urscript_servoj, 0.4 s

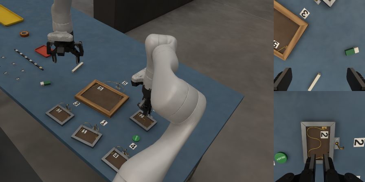R joints 10 52 -41 57 31 81 49, 601 -57 78, -1 0 -100, 100 5 -1, 12. L joints -18 19 -25 92 9 71 124, 479 324 164, 0 0 -100, -74 68 0, 85. Camera 22 -445 807, 58 46 -67, 69 -72 11
servoj([0.1818, 0.9107, -0.7108, 0.9960, 0.5438, 1.4110, 0.8492]) # right
rq_move(219) # right
servoj([-0.3117, 0.3334, -0.4417, 1.6008, 0.1486, 1.2421, 2.1562]) # left
rq_move(0) # left

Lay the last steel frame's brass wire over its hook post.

servoj([0.1830, 0.9166, -0.7027, 1.0298, 0.5538, 1.3668, 0.8340]) # right
